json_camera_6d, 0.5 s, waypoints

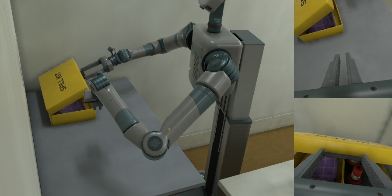R -371 -147 1940, -89 43 -16, -37 -47 80, 100. L -240 44 1572, -18 38 91, 97 -9 23, 16. Base. Camera 1045, 4 -87 -49
{"right": {"position": [-0.371, -0.147, 1.940], "rotation": [-0.261, -0.770, -0.582, -0.374, -0.475, 0.797], "gripper": 0.100}, "left": {"position": [-0.240, 0.044, 1.572], "rotation": [-0.170, -0.919, 0.355, 0.969, -0.090, 0.229], "gripper": 0.016}, "base": [0.000, 0.000, 0.000]}

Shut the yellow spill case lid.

{"right": {"position": [-0.354, -0.094, 1.977], "rotation": [-0.141, -0.823, -0.550, -0.381, -0.467, 0.798], "gripper": 0.095}, "left": {"position": [-0.240, 0.044, 1.572], "rotation": [-0.170, -0.919, 0.355, 0.969, -0.090, 0.230], "gripper": 0.016}, "base": [0.000, 0.000, 0.000]}
